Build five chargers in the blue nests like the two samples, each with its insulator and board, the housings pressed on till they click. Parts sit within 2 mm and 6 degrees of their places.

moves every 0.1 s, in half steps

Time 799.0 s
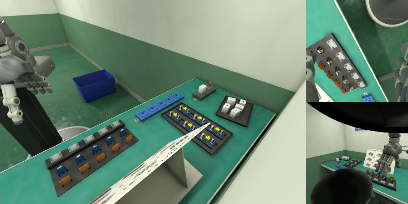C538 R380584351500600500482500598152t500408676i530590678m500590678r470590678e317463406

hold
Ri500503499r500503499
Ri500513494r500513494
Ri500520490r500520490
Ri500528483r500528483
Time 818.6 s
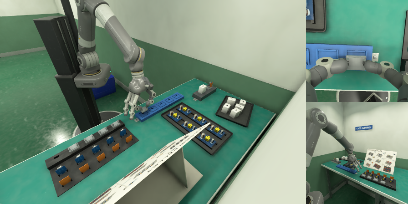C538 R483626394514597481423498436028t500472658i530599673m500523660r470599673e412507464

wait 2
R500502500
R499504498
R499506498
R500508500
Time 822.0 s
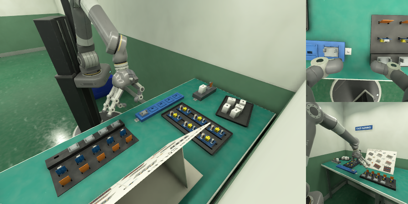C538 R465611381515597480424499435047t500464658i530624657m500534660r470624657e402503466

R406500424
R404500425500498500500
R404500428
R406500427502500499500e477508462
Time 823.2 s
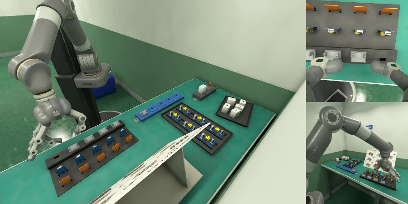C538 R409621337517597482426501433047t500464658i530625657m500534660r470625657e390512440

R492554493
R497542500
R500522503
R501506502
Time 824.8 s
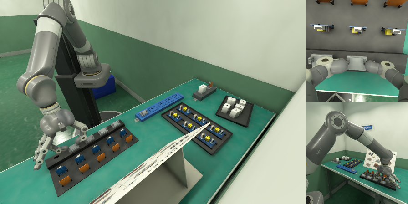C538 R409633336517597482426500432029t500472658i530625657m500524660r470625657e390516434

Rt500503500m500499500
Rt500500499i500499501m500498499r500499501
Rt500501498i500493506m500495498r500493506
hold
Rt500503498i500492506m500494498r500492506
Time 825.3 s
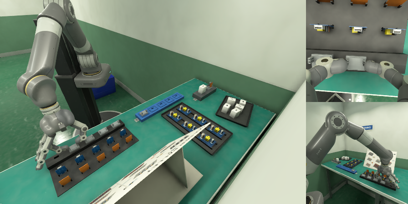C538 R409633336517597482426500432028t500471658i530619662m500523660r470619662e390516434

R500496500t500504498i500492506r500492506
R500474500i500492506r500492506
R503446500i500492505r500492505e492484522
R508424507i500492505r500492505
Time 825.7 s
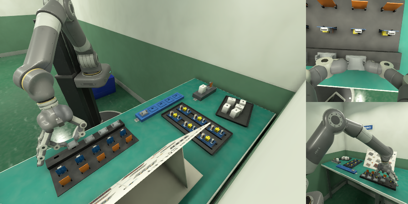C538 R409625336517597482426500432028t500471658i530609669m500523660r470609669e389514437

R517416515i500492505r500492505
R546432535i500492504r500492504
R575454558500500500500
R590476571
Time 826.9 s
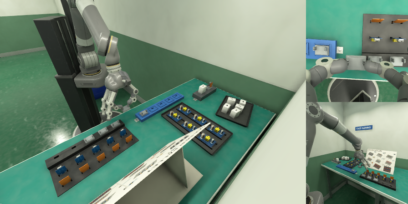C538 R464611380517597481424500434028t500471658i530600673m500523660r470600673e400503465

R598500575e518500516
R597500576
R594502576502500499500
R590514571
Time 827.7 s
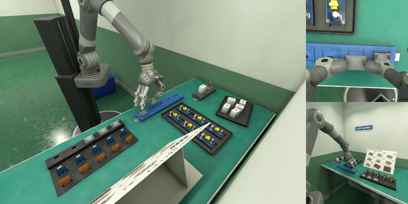C538 R496622406517597481423501436028t500471658i530600673m500523660r470600673e414506468

R501542502
R498522501500500500500
R500506500
hold
hold
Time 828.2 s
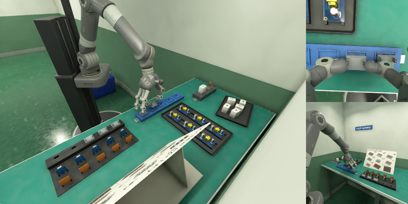C538 R496627406517597481423501436028t500471658i530600673m500523660r470600673e416508467

R499500498
R499502498501500504500
R499504498
R502508499500498503500
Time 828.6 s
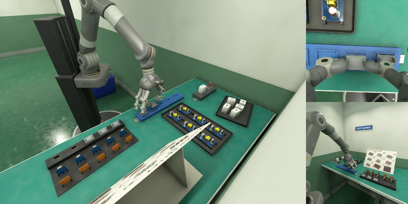C538 R496627405515597481423499436028t500471658i530600673m500523660r470600673e417508467

R500510500
R500510500
R500510500
R500508500
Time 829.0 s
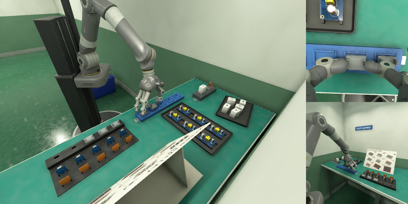C538 R496630405514597481424499435028t500471658i530600673m500523660r470600673e418509466

R500508500
R500510500
R500510500
R500510500
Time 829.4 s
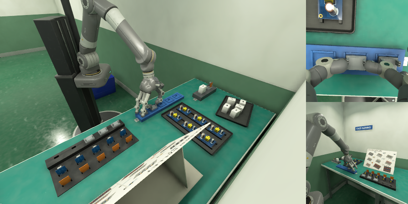C538 R496632405514597481424499435028t500471658i530600673m500523660r470600673e419509466

R500508500
R500508500
R498508501
hold
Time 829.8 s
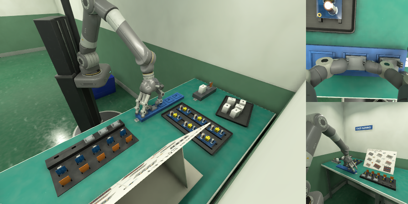C538 R496633405515597481424499435028t500471658i530600673m500523660r470600673e420510465

R500502500
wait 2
R500500500t500502500m500497499
Rt500501500m500499500
Rt500498500m500502500
Rt500497500m500503500
Rt500496500m500504500
Rt500498500i500507496m500504500r500507496
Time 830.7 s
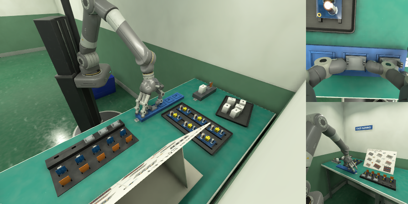C538 R496633405514597481424499435034t500469658i530600673m500526660r470600673e420510465

Ri500513492m500503500r500513492
R500494500t500499500i500515491m500504500r500515491
R500474500t500495500i500512492m500506500r500512492
R499448498i500509494r500509494
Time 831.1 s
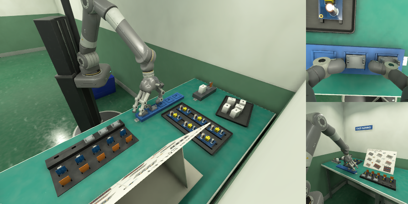C538 R496629405515597481424499435042t500466658i530616664m500531660r470616664e419509466

R492428493i500508494m500504500r500508494e466482509
R480420485i500507495r500507495
R453430463i500505496r500505496
R429448447
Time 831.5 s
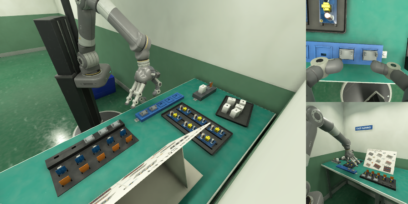C538 R489613400515597481424499435047t500464658i530624657m500534660r470624658e410505469

R412472435502498499500
R407492428i500502498
R404500425
R404500425500498500500
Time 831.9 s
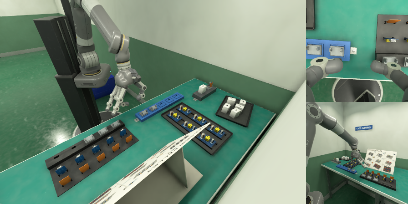C538 R468611384516597482425500434047t500464658i530622659m500534660r470624657e402503467

R404500428
R403500427
R404500425500498500500
R404500425
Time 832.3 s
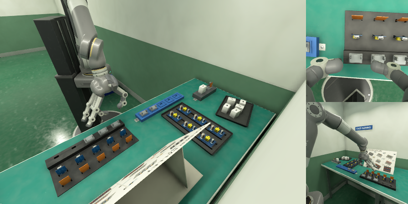C538 R447611367517597482426500433047t500464658i530622659m500534660r470624657e397503462

R404502428
R405504430497500500500
R413520436e479514458
R428536445500498500500
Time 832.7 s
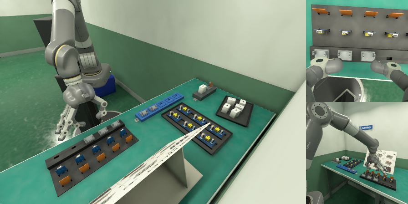C538 R426614352517597482426500432047t500464658i530622659m500534660r470624657e393506453

R453554463
R477560480
R491554495
R497540500
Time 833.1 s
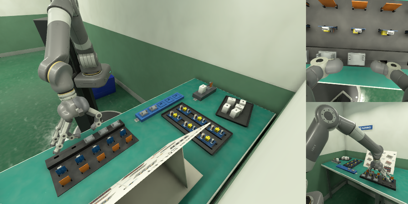C538 R421626348517597483427501432047t500464658i530622659m500534660r470624657e393510445

R501522502
hold
hold
hold
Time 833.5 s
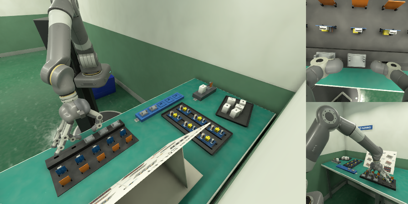C538 R422628348517597482427500432047t500464658i530622659m500534660r470624657e393510444

R500508500t500503500m500496500
R499518498t500504500m500495500
R499520498m500495500
R500516500t500504500m500495500
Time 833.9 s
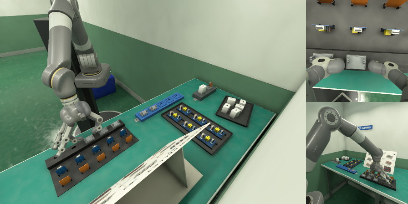C538 R421632348517597482427500432039t500467658i530622659m500529660r470624657e394511442

R500510500t500506500m500495500
Rm500495500
Rt500504500m500495500
R500500500t500503500m500495500
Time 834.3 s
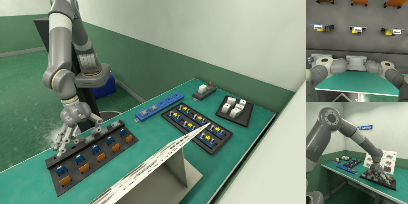C538 R421633348517597482427500432028t500472658i530622659m500524660r470624657e394512442

Rt500503500m500495500
Rt500500499i500502498m500498499
Rt500502498i500499501m500495498r500494505
Ri500495504m500495497r500493506
R501496502t500504498i500493505m500494498r500492506
R501474502i500493505r500492506
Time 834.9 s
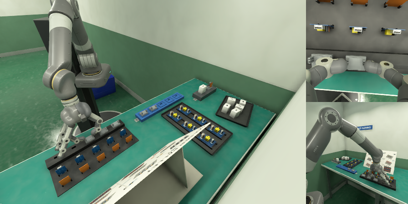C538 R422632348517597482427500432028t500471658i530617663m500523660r470618662e394512442

R501446502i500492506r500492506
R507424505i500492505r500492505
R518418513500502500500i500492505r500492505
R546432535r500492505
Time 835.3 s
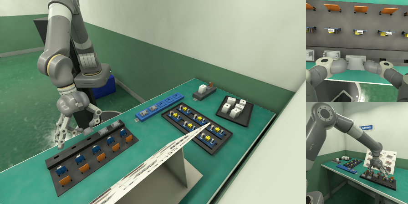C538 R423617349517597481426500433028t500471658i530607670m500523661r470608669e393507449

R575454558i500494503r500492504
R592478570
R594494573i500495502r500496502
R595500575500502500500
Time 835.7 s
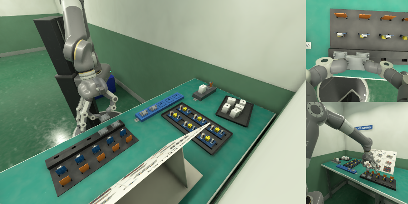C538 R442611364517597481426500433028t500471658i530601673m500523661r470600673e396504460

R597500576
R598500578e513494523
R598500575502500499500
R596500575
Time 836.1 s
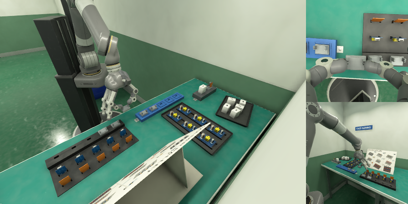C538 R464611381517597481425500434028t500471658i530600673m500523661r470600674e399502466

R597500576
R597500576500502500500
R597500576
R598500575
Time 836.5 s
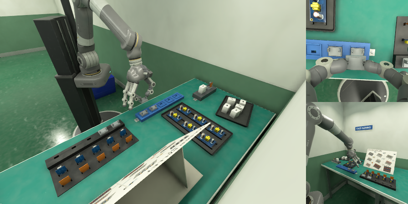C538 R486611398516597481424500435028t500471658i530600673m500523661r470600674e406503470

R594504573502500499500
R589514570
R578526563
R555544543
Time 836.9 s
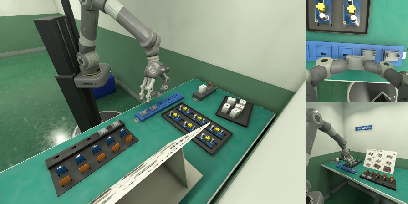C538 R505614413516597481424500435028t500471658i530600673m500523661r470600674e416506471

R532556523e532518489
R513554510e523514487
R502542503e515510490
R498522501e506506495
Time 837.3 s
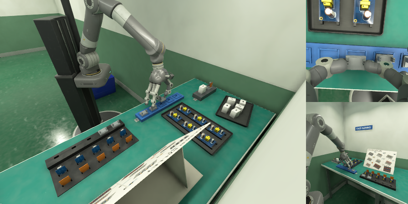C538 R510626417516597482424500435028t500471658i530600673m500523661r470600674e422510469

R499506498e502502499
hold
R500498500500502500500
hold
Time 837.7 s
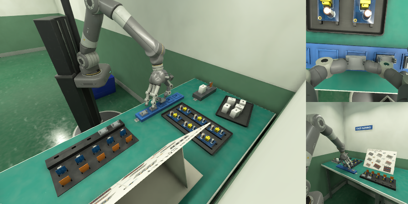C538 R510626417517597481424501435028t500471658i530600673m500523661r470600674e423510469

hold
hold
R499502498501502502500
R499504498502502506500
R500508500
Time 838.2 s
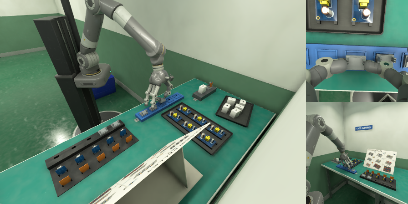C538 R509627417514597482423500436028t500471658i530600673m500523661r470600674e424511469

R503508500
R500510500
R500510500
R498510501
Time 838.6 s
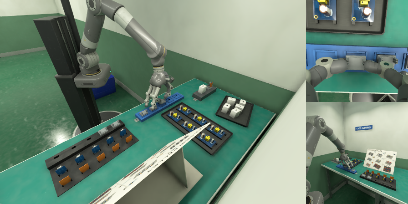C538 R510629417514597482423499436028t500471658i530600673m500523661r470600674e425511468

R500508500
R500508500
R500510500
R500510500
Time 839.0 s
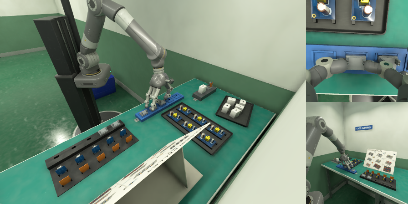C538 R510631417514597482423499436028t500471658i530600673m500523661r470600674e426512468

R500508500
R500508500
R500508500
R500506500
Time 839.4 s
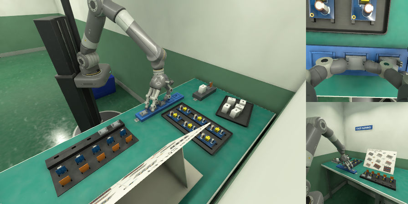C538 R510633416514597482423499436028t500471658i530600673m500523661r470600674e426513468

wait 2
Rt500502499m500497498
R500500500t500500501m500499500
Rt500498500m500502500
Rt500497500m500503500
Rt500496500m500504500
Rt500499500i500509495m500505500r500509495
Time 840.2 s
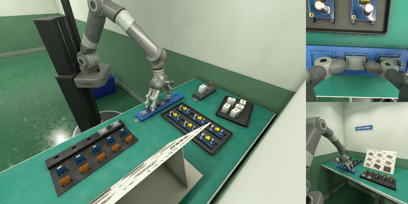C538 R510633416514597482423499436033t500469658i530600673m500525660r470600674e427513468

R500494500t500499500i500514492m500504500r500515491
R500474500t500495500i500515491m500508500r500518488
R497448500i500513491r500514490
R491428495i500511492r500511492
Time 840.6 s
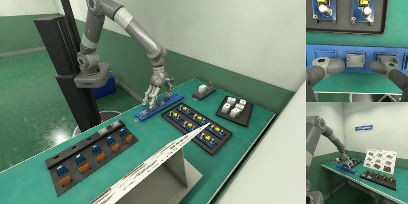C538 R509627416514597482423499436044t500465658i530616664m500532661r470617663e424511469

R480422485t500498500i500508493r500507495
R454430465i500505496r500504497
R428448445500498500500
R412472432
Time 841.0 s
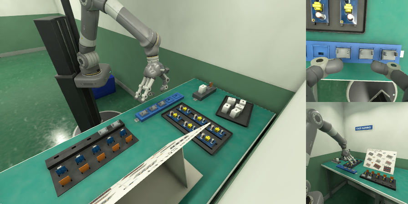C538 R500612409514597482423499436047t500464658i530625657m500534661r470624658e414505471

R407492428
R404500428500498500500e455488485
R404500428
R403498427
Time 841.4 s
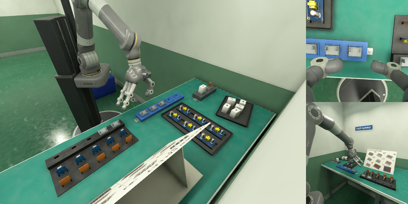C538 R478611393515597482424500435047t500464658i530624657m500534661r470624657e404503468

R404500428500498500500
R403500427
R404500428499498498500
R405502430
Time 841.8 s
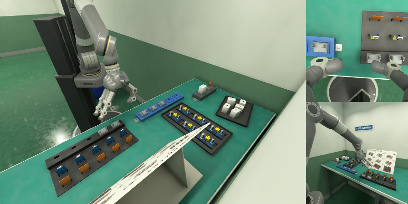C538 R457611377517597482426500433047t500464658i530624657m500534661r470624657e398502465

R405506430
R414520433
R427536443498500501500
R453552463497498500500
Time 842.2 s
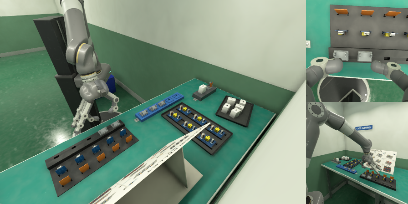C538 R438616362517597482426500433047t500464658i530624657m500534661r470624657e396504458

R476560483
R491554495
R497542500
R500522503
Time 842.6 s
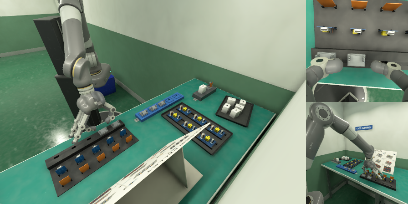C538 R434627360517597482426500432047t500464658i530624657m500534661r470624657e397507452

hold
hold
hold
R500508500t500503500m500496500
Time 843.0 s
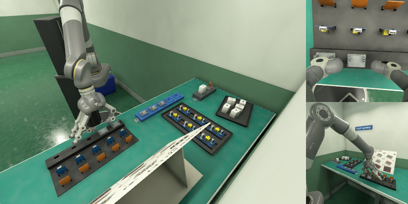C538 R434628360517597481426500432047t500464658i530624657m500534661r470624657e397507452

R499516498t500504500
R499520498
R500518500t500505500m500495500
R501510502t500506500m500495500
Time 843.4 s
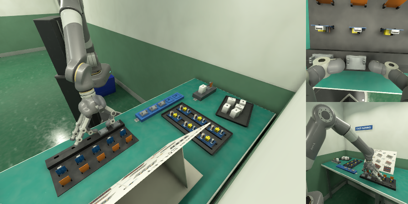C538 R434632360517597481426500432039t500467658i530624657m500530660r470624657e398508450

R500504500m500495500e493502495
Rt500504500m500495500
Rt500503500m500495500
Rm500495500
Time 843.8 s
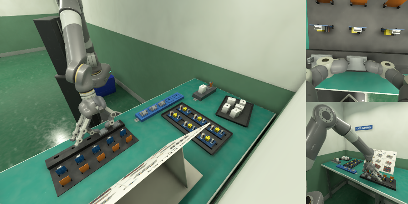C538 R434633360517597481426500432028t500472659i530624657m500524661r470624657e397508449

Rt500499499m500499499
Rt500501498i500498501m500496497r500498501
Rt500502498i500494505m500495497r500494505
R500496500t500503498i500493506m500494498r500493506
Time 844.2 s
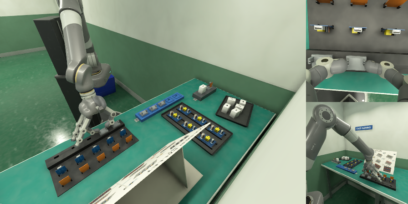C538 R434633360517597481426500432028t500471658i530622659m500523660r470622659e397508449

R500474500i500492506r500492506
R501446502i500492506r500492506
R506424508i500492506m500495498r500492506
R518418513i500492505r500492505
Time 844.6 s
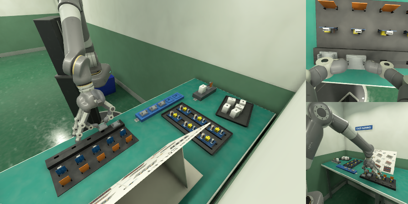C538 R435622360517597481426500433028t500472658i530613667m500523660r470613667e395505455

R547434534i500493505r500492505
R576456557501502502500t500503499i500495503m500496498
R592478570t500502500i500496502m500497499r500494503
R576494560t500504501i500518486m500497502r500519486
